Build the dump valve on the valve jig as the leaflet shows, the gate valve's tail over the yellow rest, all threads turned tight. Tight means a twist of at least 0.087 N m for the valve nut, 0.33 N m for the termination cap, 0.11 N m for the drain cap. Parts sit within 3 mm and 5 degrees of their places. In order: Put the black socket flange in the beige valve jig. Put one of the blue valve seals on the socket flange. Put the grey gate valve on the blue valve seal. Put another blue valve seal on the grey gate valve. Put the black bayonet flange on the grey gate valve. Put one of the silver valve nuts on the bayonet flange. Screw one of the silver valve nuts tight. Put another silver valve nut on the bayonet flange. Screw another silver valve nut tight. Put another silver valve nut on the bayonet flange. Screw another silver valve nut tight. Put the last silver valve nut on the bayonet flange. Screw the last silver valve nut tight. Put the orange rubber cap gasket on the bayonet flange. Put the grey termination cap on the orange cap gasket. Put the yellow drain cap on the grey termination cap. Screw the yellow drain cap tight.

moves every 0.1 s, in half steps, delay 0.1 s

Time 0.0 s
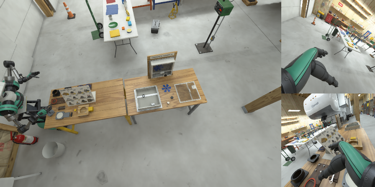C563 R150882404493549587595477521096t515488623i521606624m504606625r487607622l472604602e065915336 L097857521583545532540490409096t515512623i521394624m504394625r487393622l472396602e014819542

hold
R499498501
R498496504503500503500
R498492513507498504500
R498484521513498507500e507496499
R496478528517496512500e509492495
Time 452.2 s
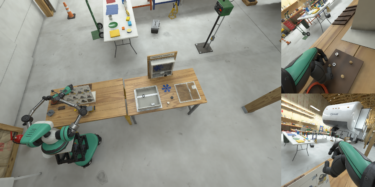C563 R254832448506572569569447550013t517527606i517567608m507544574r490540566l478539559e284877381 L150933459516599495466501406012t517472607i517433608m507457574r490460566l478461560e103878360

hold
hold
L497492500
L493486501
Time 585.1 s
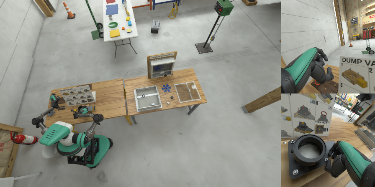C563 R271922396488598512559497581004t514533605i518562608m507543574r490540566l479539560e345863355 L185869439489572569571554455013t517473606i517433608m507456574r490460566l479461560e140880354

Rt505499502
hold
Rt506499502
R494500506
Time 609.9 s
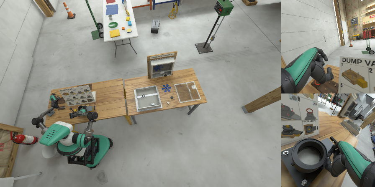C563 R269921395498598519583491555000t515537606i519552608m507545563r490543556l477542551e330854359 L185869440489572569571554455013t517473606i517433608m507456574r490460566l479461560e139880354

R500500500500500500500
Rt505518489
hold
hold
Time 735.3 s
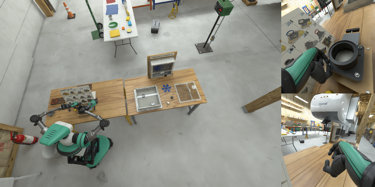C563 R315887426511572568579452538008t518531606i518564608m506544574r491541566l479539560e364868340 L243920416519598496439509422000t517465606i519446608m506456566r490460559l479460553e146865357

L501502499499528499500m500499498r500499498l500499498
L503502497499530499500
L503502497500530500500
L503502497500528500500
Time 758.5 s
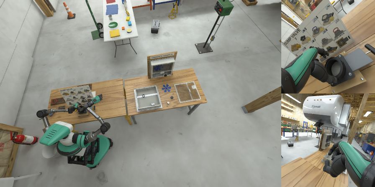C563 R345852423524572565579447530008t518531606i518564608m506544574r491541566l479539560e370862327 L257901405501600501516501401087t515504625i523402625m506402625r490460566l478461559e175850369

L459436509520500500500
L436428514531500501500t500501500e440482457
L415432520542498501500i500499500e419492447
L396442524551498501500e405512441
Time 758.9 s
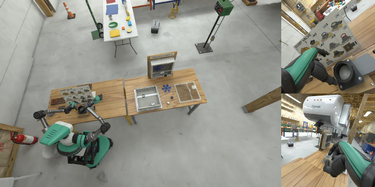C563 R345852423524572565579447530008t518531606i518564608m506544574r491541566l479539560e370862327 L249889408501599515516515402095t515508624i524398626m506398625r490460566l478461559e167847363

L383458528554496501500e397536438
L378470531552496503500e396556434
L376484535545496504500e401574431
L375492536535498502500e410588423
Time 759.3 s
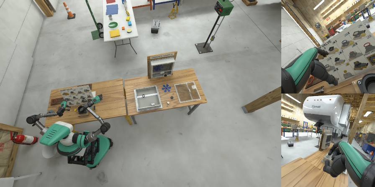C563 R345852423524572565579447530008t518531606i518564608m506544574r491541566l479539560e370862327 L225879415500586550518549415096t515509624i524398626m506398625r490460566l478461559e146853350

L375500536525498501500
L373506538516498502500
L373514541503498503500
L373518544491500503500
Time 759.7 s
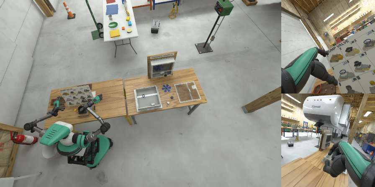C563 R345852423524572565579447530008t518531606i518564608m506544574r491541566l479539560e370862327 L195878424497575566518566427096t515509624i524398626m506398625r490460566l478461559e127877329

L376524544483502502500
L377530542473502501500
L380538542465502501500
L383544542459502500500
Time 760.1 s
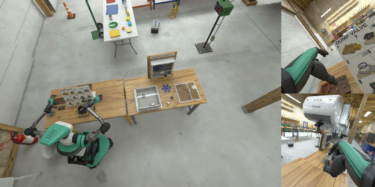C563 R345852423524572565579447530008t518531606i518564608m506544574r491541566l479539560e370862327 L172883432497582557517557419096t515509624i524398626m506398625r490460566l478461559e125884322

L387556544455502502500
L393564541453502503500
L403578537455500505500e516470546
L413590533459498503500e517470547
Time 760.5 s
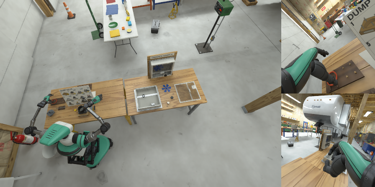C563 R345852423524572565579447530008t518531606i518564608m506544574r491541566l479539560e370862327 L148895440497596528515529405096t515509624i524398626m506398625r490460566l478461559e126881326

L424592528466498502500e519478546
L440590521474500502500e517490539
L459574515484500501500e513498531
L476552509491498503500e509500519
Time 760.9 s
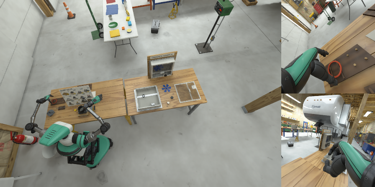C563 R345852423524572565579447530008t518531606i518564608m506544574r491541566l479539560e370861326 L132914445496600503515504401096t515509624i524398626m506398625r490460566l478461559e129876336

L487528504e505502511
L496510501499500501500e503502503
L500500500e501500501
Le500500500
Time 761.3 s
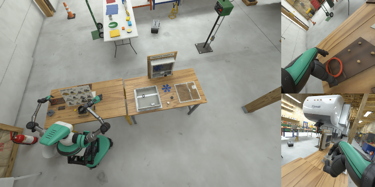C563 R345852423524572565579447530008t518531606i518564608m506544574r491541566l479539560e370862327 L129922446495600499516499401096t515509624i524398626m506398625r490460566l478461559e131877338

hold
L500504500501500499500
L500508500
L499516501502498496500
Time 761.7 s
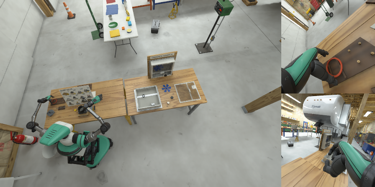C563 R345852423524572565579447530008t518531606i518564608m506544574r491541566l479539560e370862327 L129922447496600499515500401096t515509624i524398626m506398625r490460566l478461559e131877338

L499526501503498494500
L499532501503498494500
L500534500
L500528500500498497500
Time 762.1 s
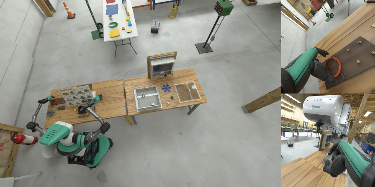C563 R345852423524572565579447530008t518531606i518564608m506544574r491541566l479539560e370862327 L129927447499600500516501401096t515509624i524398626m506398625r490460566l478461559e130878338

L500520500
L500508500
L500502500
hold
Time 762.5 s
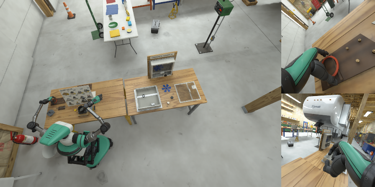C563 R345852423524572565579447530008t518531606i518564608m506544574r491541566l479539560e370862327 L129931447500600500517500402096t515509624i524398626m506398625r490460566l478461559e130879338

hold
Lt500494500i500503500m500505500
Li500509500
Lm500505500
Lt500496500i500503499m500505500
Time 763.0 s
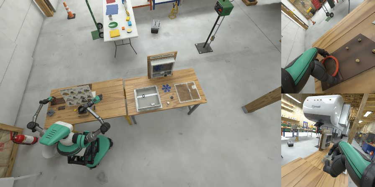C563 R345852423524572565579447530008t518531606i518564608m506544574r491541566l479539560e370862327 L129931447500600501517501402083t515503624i523406626m506402625r490460566l478461559e130879338

Li500499500m500502500
Lt500495500i500499500m500502500r500500498l501500499
Li500501500m500502500l501500498
Lt500497500i500502500r500500497
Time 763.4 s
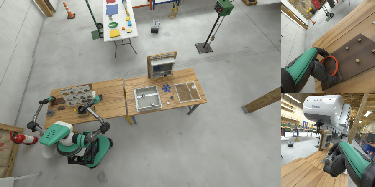C563 R345852423524572565579447530008t518531606i518564608m506544574r491541566l479539560e370862327 L129931447500600501517501402079t515499624i523405626m506405625r490460565l479461559e130879338

Lt500498500i500502500m500503500
Lt500498500i500502500l500500499
hold
Lt500499500
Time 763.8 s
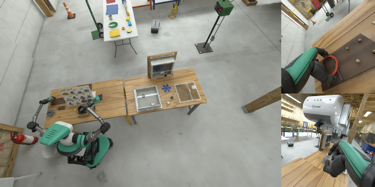C563 R345852423524572565579447530008t518531606i518564608m506544574r491541566l479539560e370862327 L129931447500600501517501402075t515497624i523407625m506406625r490460563l479461557e130879338

Lr500500501l500500501
hold
L500498500t500501500
L500494500
L500490500r500500501
L501484499t500499500
L501480499
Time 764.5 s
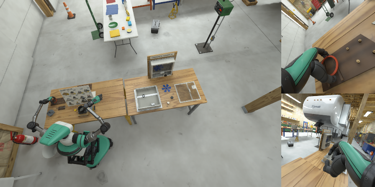C563 R345852423524572565579447530008t518531606i518564608m506544574r491541566l479539560e370862327 L129930447500600500517500402075t515498624i523408625m506407625r490460564l478461558e130879338

L500480500l500500501
L499484499m500501500
L500490500i500501500
hold
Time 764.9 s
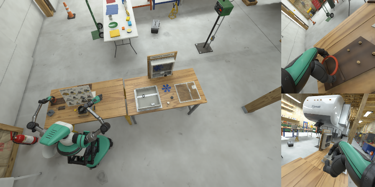C563 R345852423524572565579447530008t518531606i518564608m506544574r491541566l479539560e370862327 L129927447500600500517500402075t515497624i523408625m506407625r490460565l478461559e130878338

L500498500
Lt500501500i500499500
Lt500499500i500501500m500501500
L500496500
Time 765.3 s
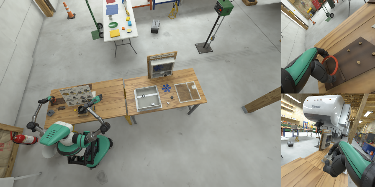C563 R345852423524572565579447530008t518531606i518564608m506544574r491541566l479539560e370862327 L129926447500600500517500402074t515497624i523408625m506407625r490460565l478461559e130878338

L501490499
L506480497
L509468497m500501500e499490499
L514454495e501486499
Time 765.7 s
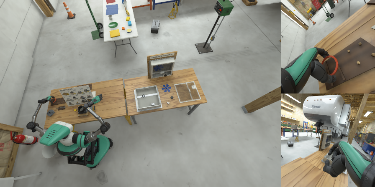C563 R345852423524572565579447530008t518531606i518564608m506544574r491541566l479539560e370862327 L129924447500600500517500402073t515497624i523409625m506408625r490460565l478461559e130878338

L523440492e503482497
L531434489t500502500i500499500m500499500
L538428488t500499500i500501500m500501500
L547428486
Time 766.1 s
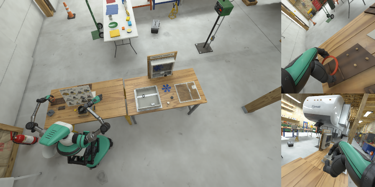C563 R345852423524572565579447530008t518531606i518564608m506544574r491541566l479539560e370861327 L133913446500600501517501402073t515497624i523409625m506408625r490460565l478461559e130875337

L553432483
L561436480500502500500
L566442479
L571448476t500498500
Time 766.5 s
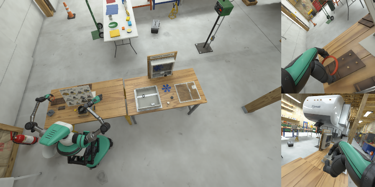C563 R345852423524572565579447530008t518531606i518564608m506544574r491541566l479539560e370861327 L146897442500600501517501401072t515497624i523410625m506409625r490460565l478461559e131872337

L573456475e507476502
L577462474
L580464474
L580468474t500502500i500498500m500499500
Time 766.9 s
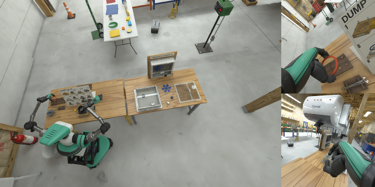C563 R345852423524572565579447530008t518531606i518564608m506544574r491541566l479539560e370862327 L160890437500600501516501401071t516496624i523410625m506409625r490460565l478461559e132868338

L581474472t500499500i500501500m500502500
L583478471t500502500i500498500m500499500
L584482472t500499500i500502500m500502500e517474515
L584484472t500498500e518470513
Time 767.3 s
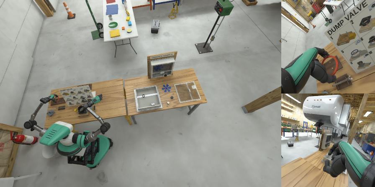C563 R345852423524572565579447530008t518531606i518564608m506544574r491541566l479539560e370862327 L177884431500600501516501401073t515497624i523409625m506409625r490460565l478461559e134864340

L586488471e521470516
L586490471501500499500e524472519
L586494471e526470519
L586498471
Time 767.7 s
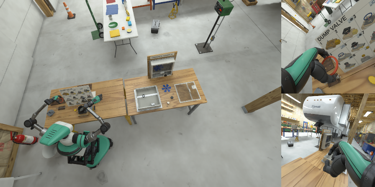C563 R345852423524572565579447530008t518531606i518564608m506544574r491541566l479539560e370862327 L195881425500600501516501401071t516496624i523410625m506410625r490460565l478461559e139858344

L586502471
L584506472
L584508472t499498500e540470525
L584512472e543466522
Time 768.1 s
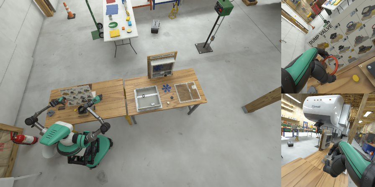C563 R345852423524572565579447530008t518531606i518564608m506544574r491541566l479539560e370862327 L213882419501600501516501401070t516496624i523410625m506410625r490460565l478461559e146852349

L584514472
L584520472
L581526472501502499500
L580530474
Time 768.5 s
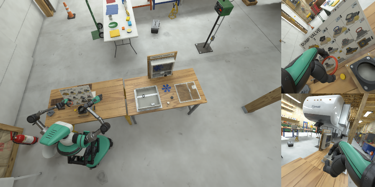C563 R345852423524572565579447530008t518531606i518564608m506544574r491541566l479539560e370862327 L231885414501600501516501401069t515495624i523410625m506410625r490460565l478461559e155846354

L576538475i500501500m500502500e555482525
L568542476
L560544479500500500500
L550542483
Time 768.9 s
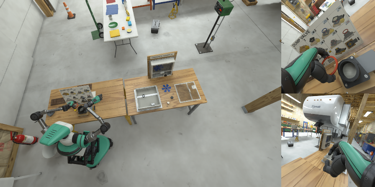C563 R345852423524572565579447530008t518531606i518564608m506544574r491541566l479539560e370862327 L246893408501600502515502401068t515495624i523411625m506411625r490460565l478461559e167843360

L540534487
L527526491
L517518495
L509512497
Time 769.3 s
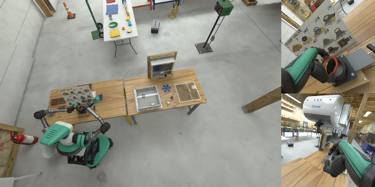C563 R345852423524572565579447530008t518531606i518564608m506544574r491541566l479539560e370862327 L255900405501600502515501401068t515494624i523411625m506411625r490460565l478461559e174843364

L503504497
hold
hold
Lt500498500i500501500
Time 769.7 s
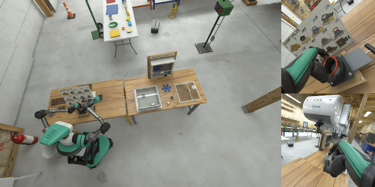C563 R345852423524572565579447530008t518531606i518564608m506544574r491541566l479539560e370862327 L257902405501600502515501401068t515494624i523411625m506411625r490460565l478461559e176843365

L501500501
L503502503
L501506504499500501500
L501510504
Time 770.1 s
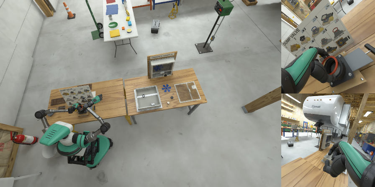C563 R345852423524572565579447530008t518531606i518564608m506544574r491541566l479539560e370862327 L257902405501600501515501401067t515494624i523412625m506411625r490460565l478461559e176843365

L503512503
L501512501e506498500
L500512500
L500508500
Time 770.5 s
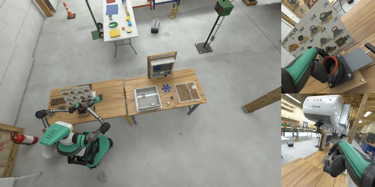C563 R345852423524572565579447530008t518531606i518564608m506544574r491541566l479539560e370862327 L257905406501600501515501401067t515493624i523412625m506411625r490460565l478461559e177844366

hold
L500500500
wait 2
Lt500501501i500499501m500499500
Lt500507501i500494501m500494500r500500501
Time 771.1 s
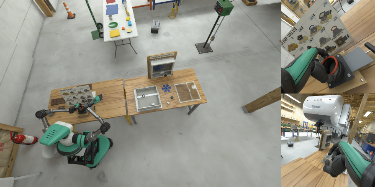C563 R345852423524572565579447530008t518531606i518564608m506544574r491541566l479539560e370862327 L257906406501600501515501401067t515493624i523412625m506411625r490460565l478461559e177844366

Lt500513501i500491501m500489500l501500501
L501500499499500501500t501511500i500491500m500488500
Lt501511499i500492499
Lt500505499
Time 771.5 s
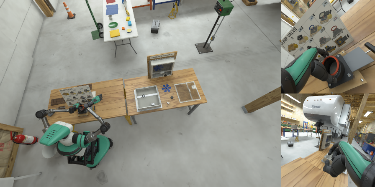C563 R345852423524572565579447530008t518531606i518564608m506544574r491541566l479539560e370862327 L257906406500600500515500401091t515506625i523401626m506399625r490460566l479461560e178844366

hold
L499498499
hold
hold
hold
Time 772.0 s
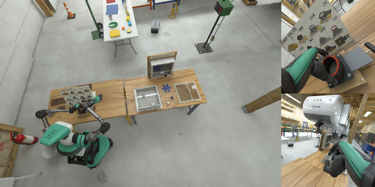C563 R345852423524572565579447530008t518531606i518564608m506544574r491541566l479539560e370862327 L257906406500600500515500401095t515509624i523398625m506398625r490460566l479461560e177844366

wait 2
L500500497
L500500494
L499500493
L499498490
L499498490500502500500
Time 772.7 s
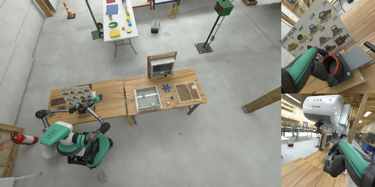C563 R345852423524572565579447530008t518531606i518564608m506544574r491541566l479539560e370862327 L257906405500600500515500401096t515509624i523398625m506398625r490460566l479461560e177844366

L499500490499502501500
L499500490
L500498492
L500494497
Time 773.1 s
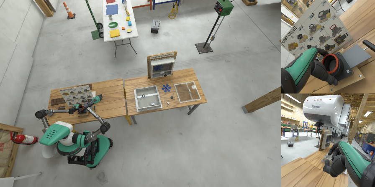C563 R345852423524572565579447530008t518531606i518564608m506544574r491541566l479539560e370862327 L257906403500600500514500401096t515509624i523397625m506397625r490460566l479461560e177844365

L498484504
L497472508
L498466510
L498468510
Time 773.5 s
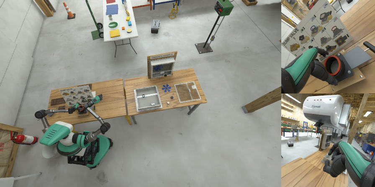C563 R345852423524572565579447530008t518531606i518564608m506544574r491541566l479539560e370862327 L257901404500600500515500401096t515509624i523398625m506397625r490460566l479461560e176843365

L498478507
hold
hold
hold
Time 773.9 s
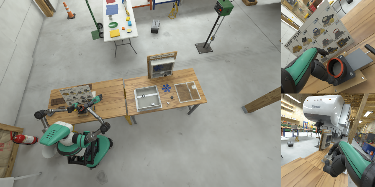C563 R345852423524572565579447530008t518531606i518564608m506544574r491541566l479539560e370862327 L257898405500600500515500401096t515509624i523398625m506397625r490460566l479461560e176842364

hold
L500506500
L499514501
L500524503e501502501
L498528504
L500524503
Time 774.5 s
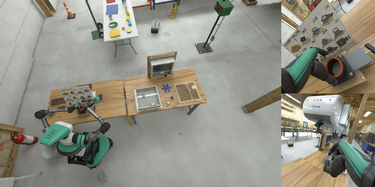C563 R345852423524572565579447530008t518531606i518564608m506544574r491541566l479539560e370862327 L256902406500600500514500401096t515509624i523398625m506397625r490460566l479461560e177843365

L499518501
L499512496
L500508494
L502502493
